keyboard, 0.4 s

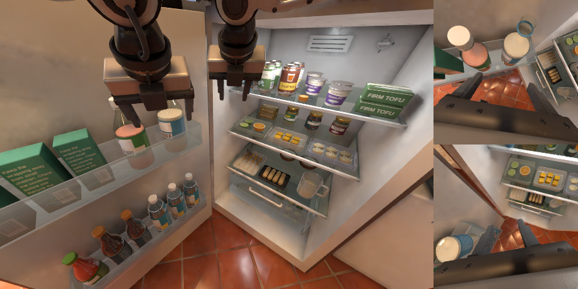R 45 126 397, 5 85 52, 99 0 -10, 50. L -114 138 286, -14 88 46, 95 0 30, 96. Camera 202, 0 59 81, 100 0 0

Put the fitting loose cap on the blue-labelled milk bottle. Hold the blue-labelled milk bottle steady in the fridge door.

R> d9 f6 w43 i5 e3 l1 L> d3 f5 w10 i5 q1 j1
